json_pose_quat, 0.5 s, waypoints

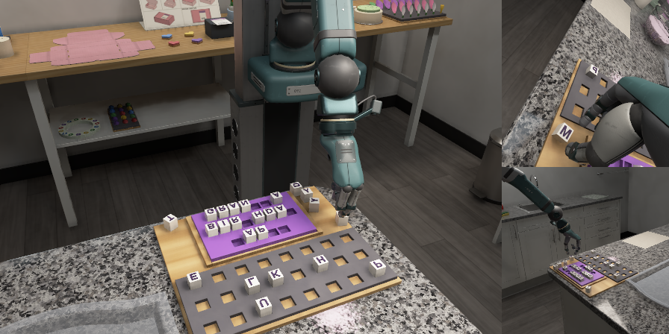R 578 -121 61, -20 2 -98, 96 -20 -20, 15, tips 15 26 124, 15 68 126, 6 44 74. Base. Camera 1143 -484 561, -80 26 -54, 31 95 0
{"arm": {"position": [0.578, -0.121, 0.061], "rotation": [0.070, -0.771, -0.628, 0.074], "gripper": 0.015, "thumb": [0.015, 0.026, 0.124], "index": [0.015, 0.068, 0.126], "middle": [0.006, 0.044, 0.074]}, "base": [0.000, 0.000, 0.000]}

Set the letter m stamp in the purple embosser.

{"arm": {"position": [0.580, -0.114, 0.058], "rotation": [0.076, -0.775, -0.624, 0.071], "thumb": [0.015, 0.027, 0.124], "index": [0.015, 0.069, 0.126], "middle": [0.006, 0.043, 0.073]}}
